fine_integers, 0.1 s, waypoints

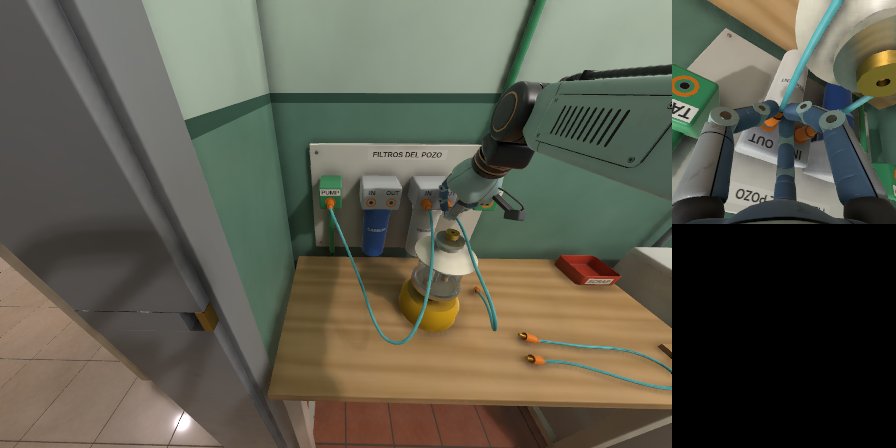R 569 -37 254, 48 0 -88, -1 100 0, 7, tips 0 -15 146, 7 4 145, -8 8 147. Base. Camera 109 213 523, 82 3 -57, 4 -100 0
56868,-3728,25437,-117,26367,5,650,0,-1503,14563,661,411,14499,-762,785,14663,0,0,0

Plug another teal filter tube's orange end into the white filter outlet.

57869,-3879,25417,-142,26243,11,0,0,-440,14064,-72,-335,14008,-449,-272,14269,-20,9,0
